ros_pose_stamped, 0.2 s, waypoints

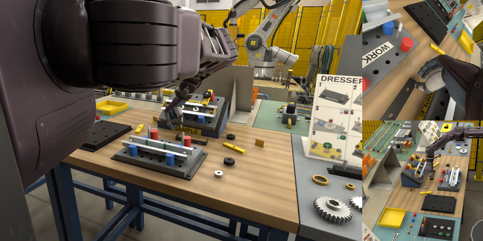R 597 -128 55, -6 -25 -97, 20 94 -26, 16, tips 13 25 104, 20 54 106, 5 53 105, -8 34 56, -18 33 50. Base. Camera -182 -252 366, 93 13 -34, 14 -99 2
pose: {position: {x: 0.5968, y: -0.1280, z: 0.0552}, orientation: {x: -0.105, y: -0.986, z: 0.129, w: 0.019}}
gripper: {position: 0.0158}
thumb: {thumb_x: 0.0127, thumb_y: 0.0253, thumb_z: 0.1045}
index: {index_x: 0.0199, index_y: 0.0539, index_z: 0.1056}
middle: {middle_x: 0.0054, middle_y: 0.0534, middle_z: 0.1053}
ring: {ring_x: -0.0082, ring_y: 0.0335, ring_z: 0.0556}
little: {little_x: -0.0176, little_y: 0.0332, little_z: 0.0498}
base: {forward: 0.0000, left: 0.0000, turn_left: 0.000}

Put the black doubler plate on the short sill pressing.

pose: {position: {x: 0.5983, y: -0.1279, z: 0.0454}, orientation: {x: -0.106, y: -0.986, z: 0.131, w: 0.016}}
gripper: {position: 0.0159}
thumb: {thumb_x: 0.0128, thumb_y: 0.0255, thumb_z: 0.1045}
index: {index_x: 0.0206, index_y: 0.0541, index_z: 0.1052}
middle: {middle_x: 0.0054, middle_y: 0.0528, middle_z: 0.1048}
little: {little_x: -0.0174, little_y: 0.0332, little_z: 0.0499}
